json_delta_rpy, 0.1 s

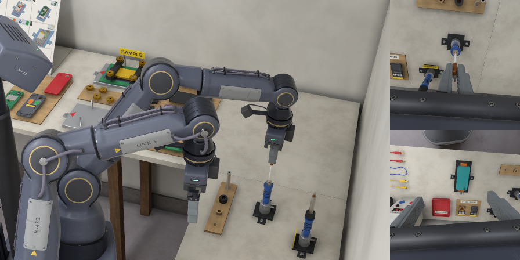R 375 49 1163, 0 0 -100, 0 100 0, 110. L 554 386 1015, 0 0 -100, 15 99 0, 8. Base. Camera 452 -968 2181, -7 78 -63, 99 12 4

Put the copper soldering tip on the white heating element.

{"left": {"position": {"x": 0.0, "y": -0.1, "z": -2.0}, "grip": 0.00}}
